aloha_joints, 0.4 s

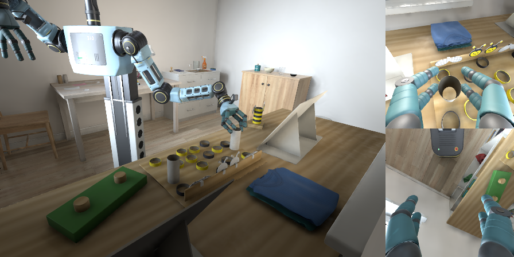R joints 130 1 -114 67 -45 88 146, 474 30 425, 0 0 -100, 0 100 0, 112, tips 19 -66 131, 19 66 131, -19 66 131, -19 -66 131. L joints -19 14 97 87 59 -69 37, 88 754 132, 58 54 -61, 68 -74 0, 39, tips 19 28 131, 19 -27 130, -19 -29 131, -19 29 131. Torso joints 741. Base. Camera 959 823 478, -88 -28 -39, -32 95 3
[-0.339, 0.253, 1.685, 1.516, 1.021, -1.198, 0.641, 0.35, 0.019, 0.028, 0.131, 0.019, -0.027, 0.130, -0.019, -0.029, 0.131, -0.019, 0.029, 0.131, 2.269, 0.018, -1.997, 1.173, -0.778, 1.538, 2.555, 1.00, 0.019, -0.066, 0.131, 0.019, 0.066, 0.131, -0.019, 0.066, 0.131, -0.019, -0.066, 0.131, 0.741, 0.000, 0.000, 0.000]

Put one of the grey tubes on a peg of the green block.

[-0.313, 0.125, 1.566, 1.816, 1.023, -1.312, 0.713, 0.37, 0.019, 0.029, 0.131, 0.019, -0.029, 0.131, -0.019, -0.028, 0.131, -0.019, 0.028, 0.131, 2.269, 0.017, -1.997, 1.172, -0.778, 1.538, 2.555, 1.00, 0.019, -0.066, 0.131, 0.019, 0.066, 0.131, -0.019, 0.066, 0.131, -0.019, -0.066, 0.131, 0.741, 0.000, 0.000, 0.000]
